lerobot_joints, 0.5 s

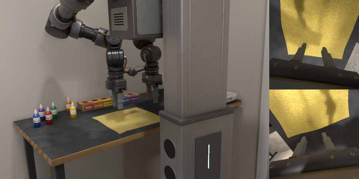R joints 78 4 -126 119 -62 -27 114, 304 -96 72, -1 0 -100, 100 -4 -1, 46. L joints 73 6 -118 117 -71 -28 108, 310 79 72, 0 0 -100, -100 3 0, 46. Torso joints 829. Base. Camera -796 577 425, 86 -45 -23, -48 -88 -4
{"right_j1.pos": 77.9, "right_j2.pos": 4.5, "right_j3.pos": -125.8, "right_j4.pos": 119.4, "right_j5.pos": -62.5, "right_j6.pos": -27.4, "right_j7.pos": 114.0, "right_grip.pos": 42, "left_j1.pos": 73.0, "left_j2.pos": 5.6, "left_j3.pos": -117.5, "left_j4.pos": 116.5, "left_j5.pos": -70.9, "left_j6.pos": -27.9, "left_j7.pos": 108.4, "left_grip.pos": 42, "t1.pos": 829.5, "forward.pos": 0.0, "left.pos": 0.0, "turn_left.pos": 0.0}

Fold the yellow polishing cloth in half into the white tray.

{"right_j1.pos": 77.9, "right_j2.pos": 4.6, "right_j3.pos": -125.9, "right_j4.pos": 119.6, "right_j5.pos": -62.5, "right_j6.pos": -27.6, "right_j7.pos": 114.0, "right_grip.pos": 42, "left_j1.pos": 73.0, "left_j2.pos": 5.4, "left_j3.pos": -117.5, "left_j4.pos": 116.3, "left_j5.pos": -71.0, "left_j6.pos": -27.8, "left_j7.pos": 108.4, "left_grip.pos": 42, "t1.pos": 829.5, "forward.pos": 0.0, "left.pos": 0.0, "turn_left.pos": 6.8}
